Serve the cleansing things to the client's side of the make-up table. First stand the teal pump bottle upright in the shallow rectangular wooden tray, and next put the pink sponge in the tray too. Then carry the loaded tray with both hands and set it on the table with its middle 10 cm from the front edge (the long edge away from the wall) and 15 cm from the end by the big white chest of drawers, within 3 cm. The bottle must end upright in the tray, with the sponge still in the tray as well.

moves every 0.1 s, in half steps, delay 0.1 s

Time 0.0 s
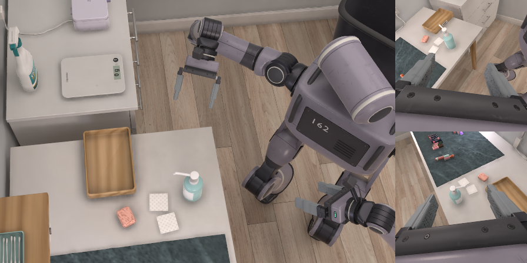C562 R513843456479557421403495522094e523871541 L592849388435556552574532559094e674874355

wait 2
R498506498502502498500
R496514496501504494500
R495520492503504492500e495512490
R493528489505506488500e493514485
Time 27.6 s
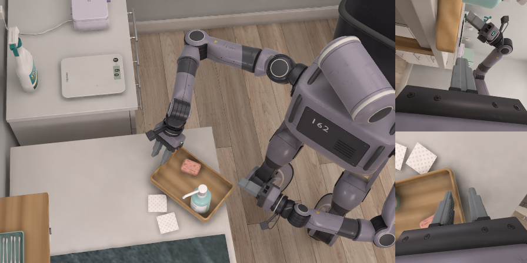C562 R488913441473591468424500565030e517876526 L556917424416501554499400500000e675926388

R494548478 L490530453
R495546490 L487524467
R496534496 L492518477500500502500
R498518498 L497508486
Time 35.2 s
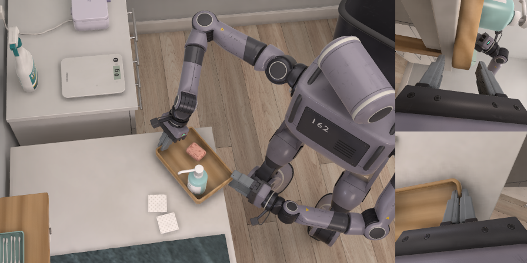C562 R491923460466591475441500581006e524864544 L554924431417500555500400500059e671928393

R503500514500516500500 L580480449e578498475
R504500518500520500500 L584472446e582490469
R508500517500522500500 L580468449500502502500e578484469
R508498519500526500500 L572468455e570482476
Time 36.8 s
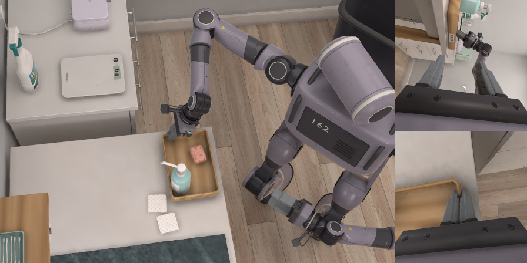C562 R497923471458591494486500599006e525862545 L580914413417500556500400500059e698924384

hold
R500500500500500500526
hold
hold
hold
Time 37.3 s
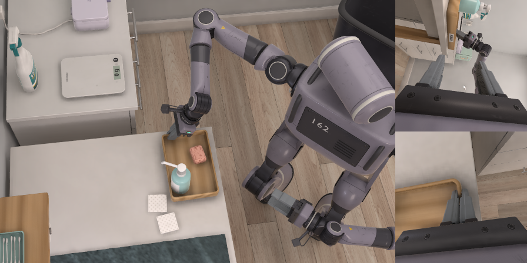C562 R497923471458590494486500599031e525862545 L580914413417500556500400500059e698924384

R500496500
R502476500
R504452502
R503434510500500502500
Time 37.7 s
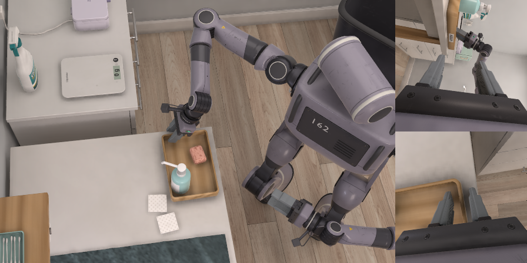C562 R497919471458591494486500599032e526861546 L580914413417500556500400500059e698924384

R500422518500500504500
R497418530499498508500e529472534
R495424539499498510500e538466539
R495440535499498508500
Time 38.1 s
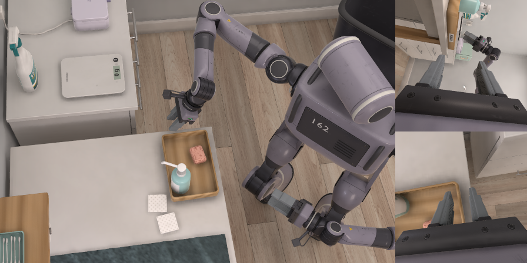C562 R498902476454588493485500599032e532854553 L580914413417500556500400500059e698924384

R496458524499498506500
R499480512
R498494504
hold
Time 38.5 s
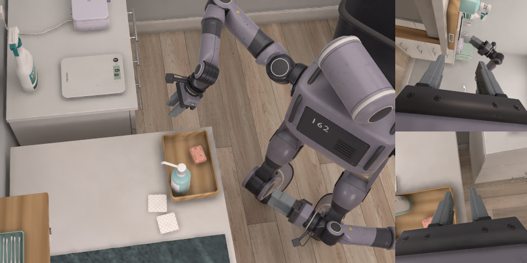C562 R497894481451587492484500599032e536851556 L581914413417500556500400500059e698924384

R500500500
hold
hold
hold
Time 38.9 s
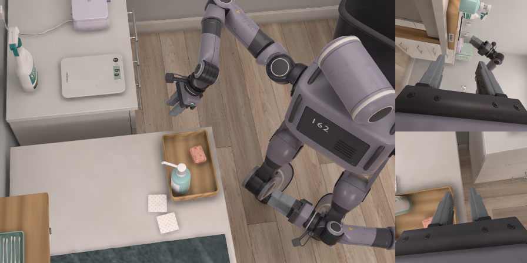C562 R497894481451587492484500599032e536851556 L580914413417500556500400500059e698924384

hold
hold
hold
hold
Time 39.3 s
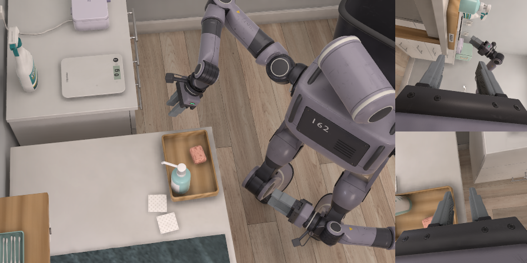C562 R497894481451587492484500599032e536851556 L580914413417500556500400500059e698924384

done
